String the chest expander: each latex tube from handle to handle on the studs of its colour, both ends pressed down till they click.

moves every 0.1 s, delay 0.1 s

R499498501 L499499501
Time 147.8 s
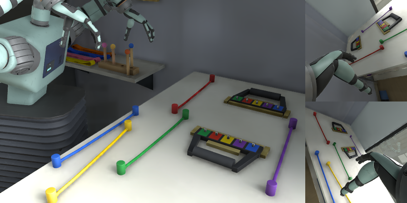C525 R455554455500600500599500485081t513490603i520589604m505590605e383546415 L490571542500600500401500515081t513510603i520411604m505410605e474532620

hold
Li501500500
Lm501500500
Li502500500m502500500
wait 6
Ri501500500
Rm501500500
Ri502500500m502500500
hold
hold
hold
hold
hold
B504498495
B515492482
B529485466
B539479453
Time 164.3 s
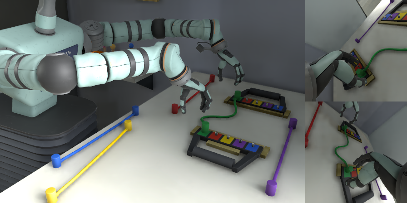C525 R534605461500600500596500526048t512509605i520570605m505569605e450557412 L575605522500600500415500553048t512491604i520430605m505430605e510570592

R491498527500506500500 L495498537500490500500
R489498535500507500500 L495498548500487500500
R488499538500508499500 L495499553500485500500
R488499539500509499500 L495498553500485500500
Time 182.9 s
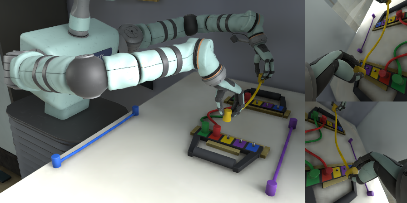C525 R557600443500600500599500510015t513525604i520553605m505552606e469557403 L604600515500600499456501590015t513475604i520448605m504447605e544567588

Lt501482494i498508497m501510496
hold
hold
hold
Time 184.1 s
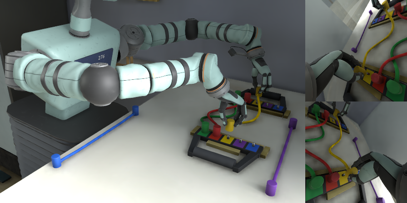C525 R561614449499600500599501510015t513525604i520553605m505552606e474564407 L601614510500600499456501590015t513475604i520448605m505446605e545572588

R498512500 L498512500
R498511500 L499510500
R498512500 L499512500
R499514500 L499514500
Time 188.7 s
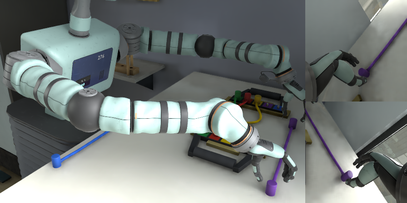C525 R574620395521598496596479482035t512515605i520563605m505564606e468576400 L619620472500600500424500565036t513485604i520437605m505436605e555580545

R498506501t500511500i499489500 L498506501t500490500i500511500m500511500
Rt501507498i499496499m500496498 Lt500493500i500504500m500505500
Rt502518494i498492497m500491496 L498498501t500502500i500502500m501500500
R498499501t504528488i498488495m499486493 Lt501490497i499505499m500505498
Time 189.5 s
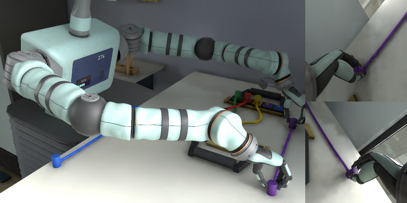C525 R574623395521598496596479482014t513527604i520553605m504554605e468577400 L619623472500600500424500565014t514474603i521448605m505446605e554581545

R498484502t501519493i498490497m500488495e502492501 L498484499
R499471503t501518493e503485501 L497470499t502473488i497515495m499516493e501485496
R497459506500499500500t501517494i498491498m500489496e501481501 L496458504500501500500t502474489i498513495m499515494e501479499
R494453512500498500500t501516494i499492497m500490496 L496453510500503500500t502477490i498512495m499513494
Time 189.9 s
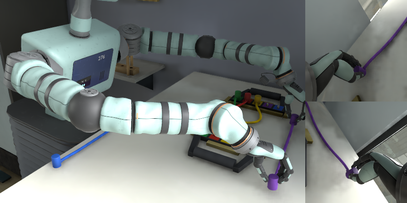C525 R574615396521598496596479483015t513526604i520553605m505554605e468570399 L619614472500600500424500565014t513474604i520448605m505447605e555575546

R491462526500495501500i499492497 L494461524500507500500t502479492i497511496
R489475540501492502500t500516495 L492475536500511500500t501480493i497510497m499511495
R491486549501491503500t501518494 L490488539500512500500t501481493
R493495551500491503500t501522492i498490497m500488495 L488495537500513500500i499510497
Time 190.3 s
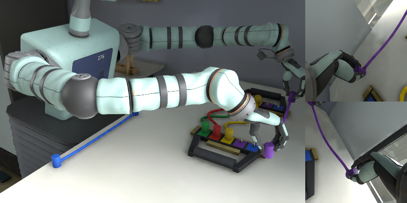C525 R571600409519598498598481491015t512525604i520552605m505554605e467564399 L617600483501600500432500573015t513475604i519448605m504447605e555571559

R494499552500492502500t502525489i498489496m500487494 L487499533500513500500t501482494m501510496
R494501551500492502500t502526489i498488496m500486494e511497513 L486501529500512501500
R495506549501492502500e513500515 L486507528500511501500
R495513545501492502500e513506514 L487513527500510501500i498509497m499510496
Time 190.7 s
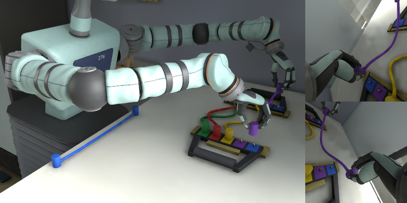C525 R569601432516599500599484504015t512526604i520552605m506554605e471562403 L612601498501600500447501585015t513475604i520449605m506447605e551572573

R496519531 L491520519500507501500i498508497
R498520516500497501500t503524490i498490496m499487494 L496521510500504500500t501482494
R498513505t504523491 L497512503m500509496
Ri499491497m499487495
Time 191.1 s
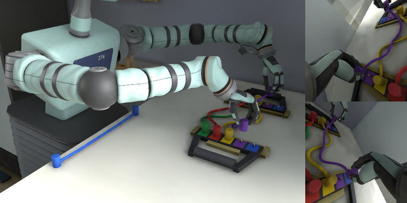C525 R569609444513599501599487511015t511525604i520552605m506554605e474566406 L609610505500600500455501589015t513475604i520449605m505447605e549575579

R497498500501500499500t504522492m499488495 L498498500t501481494m500510496
hold
Rt503521492
hold
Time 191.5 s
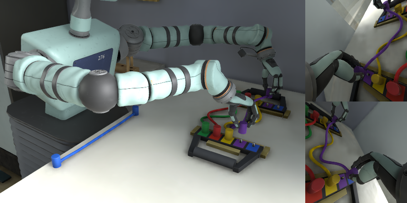C525 R568610444514599502598486511015t512526604i521552605m506554605e473566406 L609610505500600500455501589015t513475604i520449605m505447605e549575579

hold
R499498499
hold
R498498499
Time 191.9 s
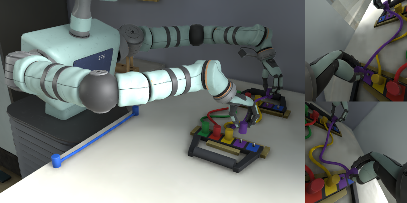C525 R569610444514599502598486511015t512526604i521552605m505554605e473566406 L609610505500600500455500589015t513475604i520449605m505447605e549575579

hold
hold
hold
hold
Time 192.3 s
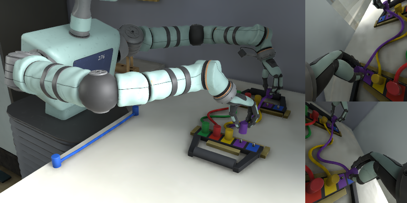C525 R569610444514599502598486511015t512526604i521552605m505554605e473566406 L609610505500600500455500589015t513475604i520449605m505447605e549575579

R499505500501500502500 L498504499500500501500t501482494m500509496
R499511501501500503500 L499510499
R499512501501500502500 L499511499
R499510500 L498509500
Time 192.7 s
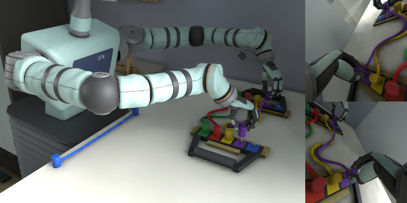C525 R569614444511599503599489511015t512526604i521552605m505554605e474568407 L609614505499600500455500589015t513475604i520449605m506447605e549577578

R498509500t504520492i498492497 L498508500
R497509500 L498508500
R498512500 L498511500
R499515500t503522492i498490497 L499515500
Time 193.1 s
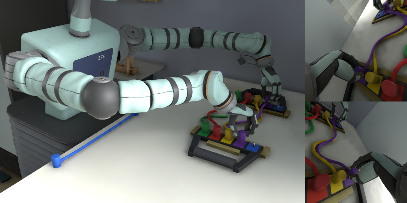C525 R569618444511599504599488511015t513526604i520552605m505554605e474571407 L609618505500600499455501589015t513475604i520449605m506447605e549579579

R499513500t503523491i498489496m499487494 L500513500
R500507499t503524490m499486494 L500507499t502480493i499509497m499511496
R500501499t503524490i498488496 L500499499t502479492
R500494499t503525489 L500492500t503478491i498510496m499512495
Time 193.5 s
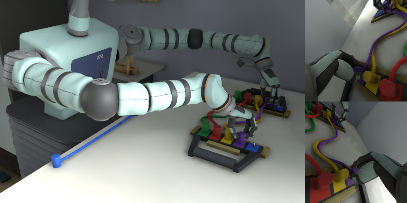C525 R568619444511599504599488511014t512526603i521552605m504554605e474572407 L609619505500600499455500589015t513475604i521449605m505447605e549580578

R500493499 L499492500
L498493500
hold
Rt503524490i497490496m500488495
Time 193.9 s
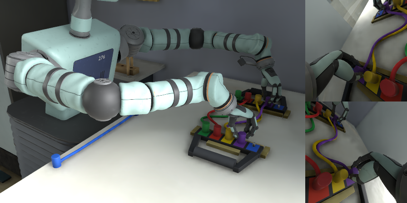C525 R569619444511599503599489511014t513526604i521551605m504553605e474571407 L609618505499600500455500589014t513475604i520449605m505447605e549579579

Rt502522491i497491496
Rt502522492m500489495
Rt502521492i498491497
R499498500t502515495i499494498m500492497 Lt501485495i499507498m500508497
R499500500t501505499i500498499m500498499 L498500499t500495499i500502499m500502499
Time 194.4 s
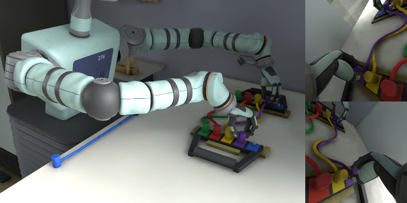C525 R569618444511599503599489511015t513525604i520552605m505554605e474571407 L609618505499600499455500589015t513475604i520449605m505447605e549579579

R499501500t500499500i500501500m500501500 L498502499t500501500i500499500m500499500
Rt500499500i500501500m500501500 L499501500t500501500i500499500m500499500
R498496499t500499500i500502500m500502500 L498496500t500502500i500498500m500499500
R497484499t500499500i500503500m500503500 L497483499501501500500t500502500i500498500m500498500
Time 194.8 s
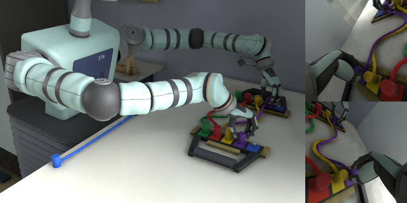C525 R569618444511599503599489510019t513523604i521554605m505555605e474571407 L609618505499600500455500589019t513477604i521447605m505445605e549579579

R492472497t500494500i500507500m500506500 L493471497t500506500i499493500m500494500
R479469488500501501500t500489500i500512500m500511500e486479485 L481468491500502500500t500511500i499488500m500488500
R466473479500502501500t500485500i500516500m500515500 L470473484500503500500t500515500i500484500m500485500
R458483473500503501500t500485500i500515500m501514500 L463483479500504500500t500514500i500485500m500486500e500490500
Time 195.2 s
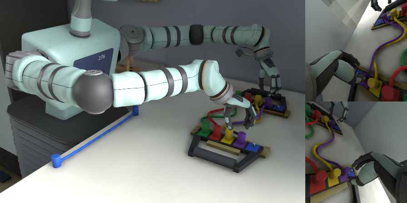C525 R561607439511599503599489509041t513513604i521566605m505567606e467563399 L602607501499600500458499591041t513487604i520435605m505433605e549573579

R455492471500503502500t500490500 L460492478500505500500i500490500
R455497470499502503500 L460497478500505500500m501496500
R455499471499502503500 L460498478500505500500
R454499471500502503500 L460498478499505501500
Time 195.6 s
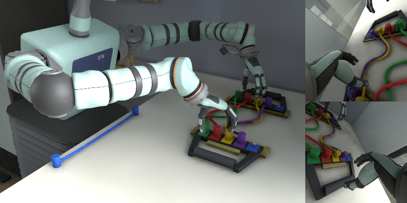C525 R541605427509600502599491505059t512503604i521575605m506575605e450559387 L584605491500600501465499594059t513496604i520425605m505425605e549571580

R454499470500502502500 L459498478499505501500
R454499470500503502500 L459499477500506500500
R454499471500503503500 L459499477500506500500
R454500471500502503500 L460498478500505501500
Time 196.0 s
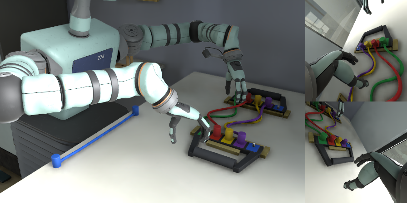C525 R521605414506600501600494501060t512503604i521575605m506575605e428558380 L566605481500600500473500596059t513496604i520425605m506425605e550571576

R455499471499502503500 L460498478500505501500
R455499471499502502500 L460499478500505500500
R455499471500502502500 L460499479500505500500
R455499471500503502500 L460498479500505500500
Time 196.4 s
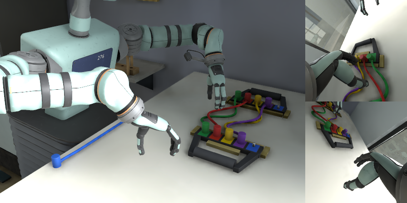C525 R501605401504600500600496498060t512503604i521575605m506575605e405555379 L549605472500600501480499598059t513496604i520425605m506425605e553572567

R455499471500503503500 L460498479499505501500
R455499471500502503500 L461499479499505501500
R457498473499502502500 L463499480500505500500
R465498478499502502500 L469498484500504500500
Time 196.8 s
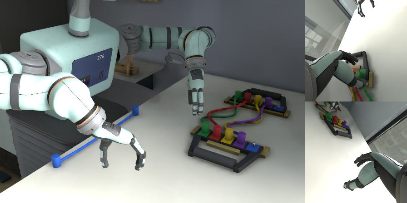C525 R480605387501600499600499494060t512503604i521575605m506575605e385551386 L530605461500600501488499599059t513496604i520425605m506425605e555573553

R475498484500502501500 L478498489500503500500
R488499492500501501500 L489499495
R497499499
L500499501
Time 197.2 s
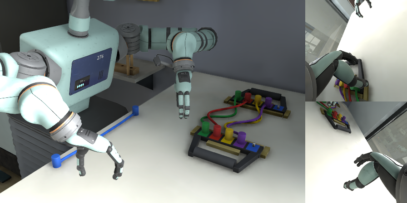C525 R475605384500600500600500493060t512503604i521575605m506575605e379549390 L525605459500600501490499599059t513496604i520425605m506425605e555572548

hold
hold
hold
R500498502 L500498502
hold
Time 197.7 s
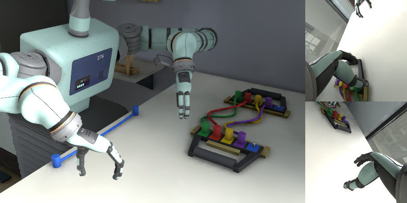C525 R475605384500600500600500493060t512503604i521575605m506575605e379549390 L525605459500600501490499599059t513496604i520425605m506425605e555572548

R500498502
hold
hold
B499500500
B492502500
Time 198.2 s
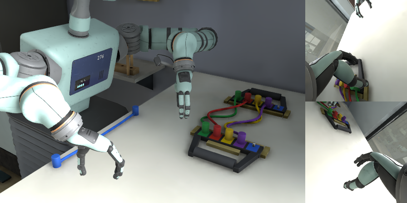C525 R475605384500600500600500493060t512503604i521575605m506575605e379549390 L525605459500600501490499599059t513496604i520425605m506425605e555572548

B479504500
L497497504499500500500 B466507500
L495495506 B455509501
B447510501
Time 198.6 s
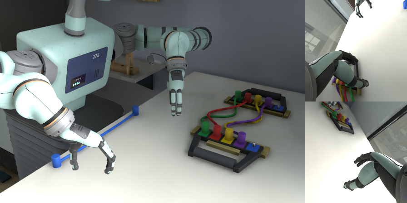C525 R465605394500600500600500493060t512503604i521575605m506575605e368549400 L516605469500600500490500599059t513496604i520425605m506425605e545572559

B443511500
B442512500
B445511501
B451510501
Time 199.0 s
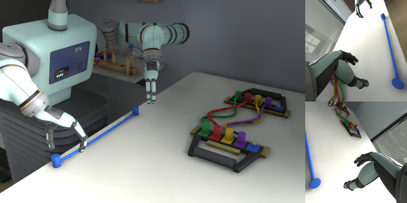C525 R447605413500600500600500493060t512503604i521575605m506575605e351549418 L497605488500600500490500599059t513496604i520425605m506425605e527573577

B460508500
B471506500
B485503500
hold
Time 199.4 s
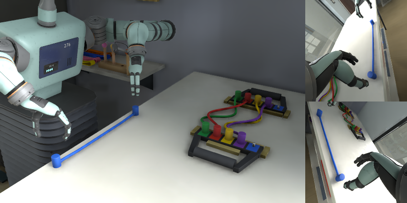C525 R437604423500600499600500493060t512503604i521575605m506575605e342549427 L487605498500600500490500599059t513496604i520425605m506425605e517573587

hold
hold
hold
hold
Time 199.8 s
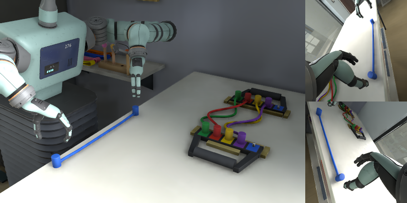C525 R438605422500600500600500493060t512503604i521575605m506575605e342549427 L488605497500600500490500599059t513496604i520425605m506425605e517572587

hold
hold
hold
Le500493501
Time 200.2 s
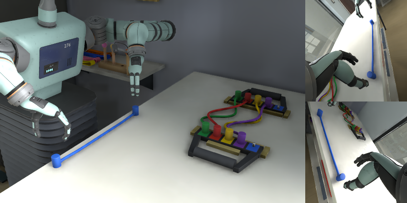C525 R438605422500600500600500493060t512503604i521575605m506575605e342549427 L488605497500600500490500599059t513496604i520425605m506425605e517573587

Le499478503
Le498469504
Le497468503
Le496470502
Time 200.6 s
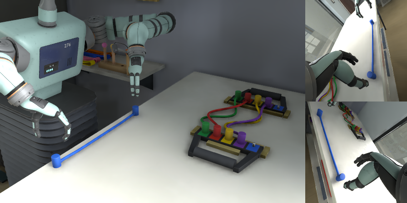C525 R438605423500600500600500493060t512503604i521575605m506575605e342549427 L488605497500600500490500599059t513496604i520425605m506425605e516560588

R500498501 Le495474500
hold
hold
hold
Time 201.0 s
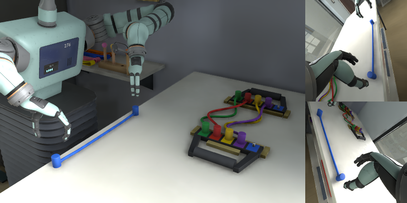C525 R438605423500600500600500493060t512503604i521575605m506575605e342549427 L488605497500600500490500599059t513496604i520425605m506425605e515553588

hold
R500514500t500506500i499493500m500494500 L500514500t500493500i500505500m500506500
R500529499t500512500i499487500m500489500 L500529499t500488500i500511500m500511500
R500533499t500512500i500487500m500488500 L500533499t499487500i500512500m500512500
R500529500t500511500i500488500m500488500 L500529500t499488500i500512500m500512500
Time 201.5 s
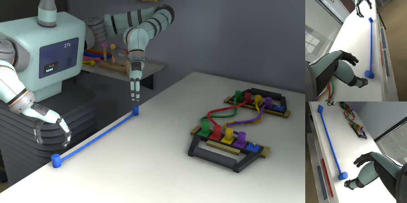C525 R438614422500600500600500493044t513510605i520566605m506568606e344551426 L488614497500600500490500599043t513489604i520432605m506433605e516560587

R499521501t500510500i500489500m500487500 L499522501t500490500i500512500m500512500
R499514502t500510500i500490500m500488500 L499514502t500491500i500512500m500511500
R499506502500500500500t500510500i500495500m500494500 L499507502t500492500i500506500m500506500
Rt500504500i500496500m500497500 Lt500499500i500504500m500504500
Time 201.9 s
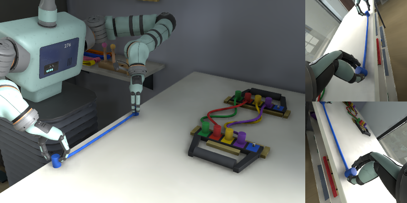C525 R438623422500600500600500493019t513522605i520553605m506553606e346553424 L488623497500600500490500599018t513477605i520447606m506446606e517565586

Rt501505498i499497499m500496498 Lt501490497i499506498m499506497
Rt502517494i498491497m499490495 Lt503478491i498511495m499511494
Rt503526489i498487495m499486493 Lt503474490i498513495m499513494
R500499501 Lt503476490i498511496m499511495
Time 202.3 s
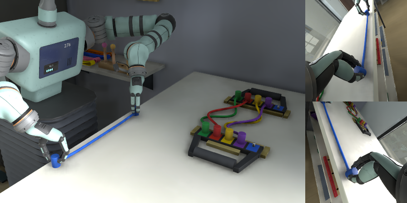C525 R438623422500600500600500493016t513524604i520552605m505552605e346553424 L488623496500600500490500599015t513476604i520448605m505448605e517566586

Rt503527489i498486495m499485494 Lt503473489i497514495m499514494
R500496501m499485493 L500496501t503474489
R500486502t502526489 L499485500t502476490i498514495m500513494
R501473503t502524491i498488496m500487494 L499473500t502477491i498513496m501512495
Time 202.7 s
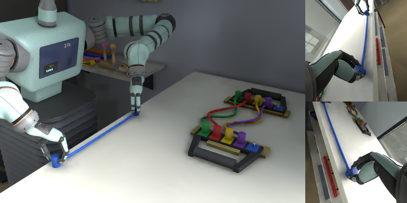C525 R438621422500600500600500493014t513524604i520552605m505551605e345552425 L488621496500600500490500599014t513475604i520448605m504448605e517564586

R503461504t502521492i498489496m500488495 L502462502t502479492i498512496m501511495
R508455506t501520493i498490496m499489495 L507455504500499500500t501480493i498511496
R522462510500499500500t501518494i498491497m499490495 L521462510t501482494i498510497m500510496
R536473514500498500500t501516495i498492497m499490496 L535474515500498500500t501483494m500509496
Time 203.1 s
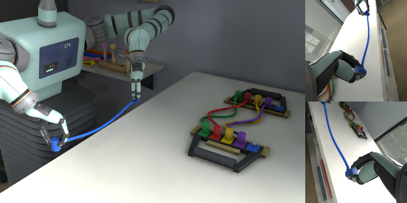C525 R441605424500600500600500493015t513524604i521552605m505552606e347550424 L491605497500600500489500599015t513475604i520448605m505448605e515554591

R544485517500497500500m500491496 L543486517500497500500t501484495i498508497
R546493519500497500500t501516495e549509485 L546493519500497500500t501485495m499508497
R546497519500497499500e550508489 L546497519500497500500
R545497520500497499500e552508493 L545498520500497500500e497503517
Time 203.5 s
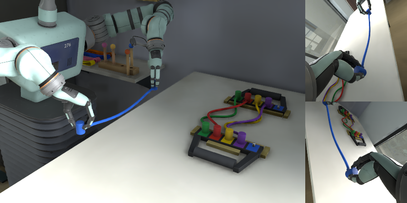C525 R461600430499600500600501498015t513524604i520552605m505551606e368554417 L510600504500600500485500599015t513476604i520448605m505448605e514554602

R545498519499498499500t501518494i498491497m500490496 L545498520500497499500t501482494i499509497m500509496
R545499519499498499500 L545498519500497499500t501480493i499510496m500510495
R545499519500497499500t501519494 L545500519500497500500i498511496m500511495
R546499518500497499500 L545499518500497500500
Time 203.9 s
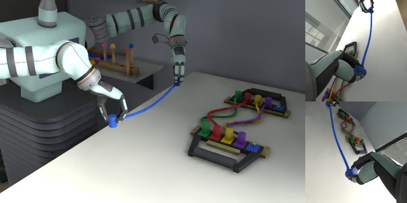C525 R482600439499600500600501502015t513524604i520552605m506552606e390557418 L531600512499600500481500598015t512476604i521449605m505448605e513556608

R546499518499497499500 L544498518500497499500t502479493
R545499519500497499500 L543499518500497499500
R545499519500497499500 L542498516500497499500
R545500519 L542498516500497499500
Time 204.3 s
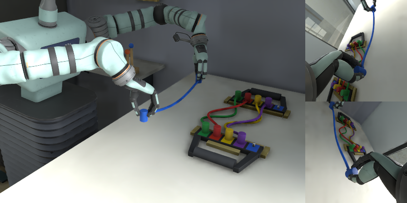C525 R503600447499600501600501507015t513524604i520552605m506552606e411560424 L551600520499600500477500597015t512476604i520449605m505448605e514559607

R544499518499498499500 L542498516500497499500t501480493i498510497m500510496
R542499517499497499500 L540498515500497499500
R534499514500498498500 L532499513
R525499510500499498500 L523498509500498499500t502481494i499509497m499510496
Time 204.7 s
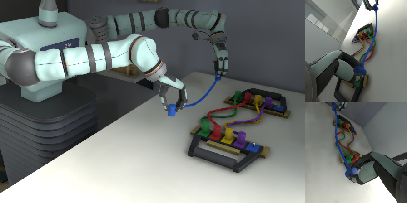C525 R522600455498600500599502511015t513524604i520552605m506552606e429562437 L570600527499600500473500596015t512476604i520449605m506448605e515563602

R512499504 L511497504
Lt502483495m499509496
R498498499 Li498508497
R498498499 Lt502484495
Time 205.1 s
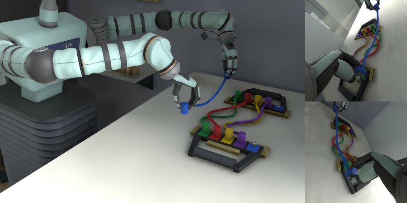C525 R528600456500600500599500511015t512524604i520552605m506552606e432563440 L575600528500600500471500596015t512476604i520449605m505448605e516563600

hold
hold
R498499499 Lt502482494
R497499498 L497498499i499509497
